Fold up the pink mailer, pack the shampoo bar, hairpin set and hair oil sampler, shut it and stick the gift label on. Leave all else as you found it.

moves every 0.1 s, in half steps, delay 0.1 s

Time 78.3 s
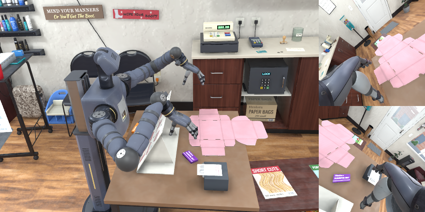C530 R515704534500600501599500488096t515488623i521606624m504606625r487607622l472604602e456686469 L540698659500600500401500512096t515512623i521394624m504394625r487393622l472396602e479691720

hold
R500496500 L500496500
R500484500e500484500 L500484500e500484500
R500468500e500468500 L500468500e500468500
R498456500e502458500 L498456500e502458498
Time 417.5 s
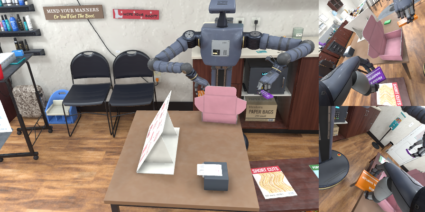C530 R560730682500600500600500502050t515515624i524580626m506580625r490543556l478541551e481694730 L642712640500600500593500537040t515481624i524426625m506426625r490457556l478459551e724666698

R554500418499514498500 L468532511500534500500
R554498418498516501500 L466532512500534500500
R556498424498520501500 L466532514500534500500
R558504432498522499500e551496451 L466532514500534500500
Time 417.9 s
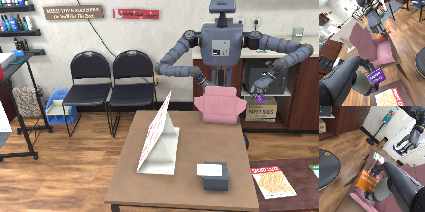C530 R572730664500600501600500490050t515515624i524580626m507580625r490543556l478541551e494695716 L635719642500600501599500511040t515481624i524426625m506426625r490457556l478459551e719670691

R548534449498522499500 L466532514500534500500
R533566468498518501500 L468532511500534500500
R515590487498510501500 L472526510498528501500
R505592496498504499500 L477520508500520500500
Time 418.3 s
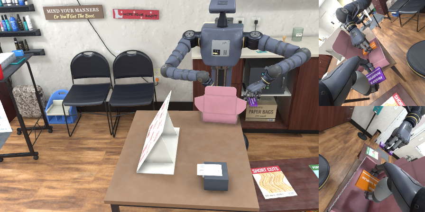C530 R581740654500600500597500476050t515515624i524580626m507580625r490543556l478541551e502700712 L628726645500600500599500485040t515481624i524426625m506426625r490457556l478459551e713675685

R501572502 L487510506500512500500
R501546502
R501522502
hold
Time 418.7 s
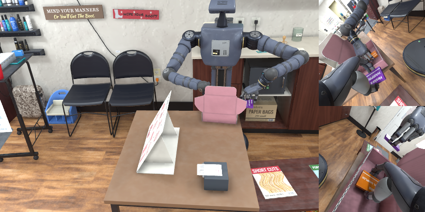C530 R582754654500600500597500475050t515515624i524580626m507580625r490543556l478541551e503705714 L626728646500600500598500478040t515481624i524426625m506426625r490457556l478459551e712676684

hold
hold
hold
R500502500t501511499i499495500m499494499
R500504500t500504500i500498500m500498500
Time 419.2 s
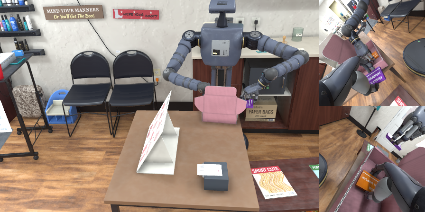C530 R581754654500600500597500475050t515515624i524580626m507580625r490543556l478541551e503705715 L626728646500600500598500478040t515481624i524426625m506426625r490457556l478459551e712676684

Rt500499500i500501500m500501500
R500494500t500498500i500502500m500502500
R498458501t500497500i500503500m500503500
R496418501t500496500i500504500m500504500
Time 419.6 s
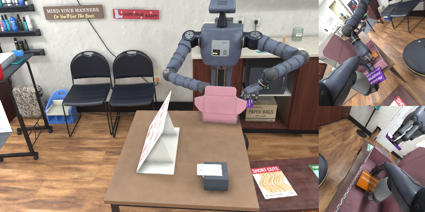C530 R581750653500600500597500475055t515512624i524582626m507582625r490543556l478541551e503704714 L626728646500600500598500478040t515481624i524426625m506426625r490457556l478459551e712676684

R483404505t500488500i500511500m500511500r500498504l500500503e474454489
R465410510502502499500t500490500r500499503l500499503
R440436515r500498507l501498506
R417462521500502500500r500500504l500499503 L492500502
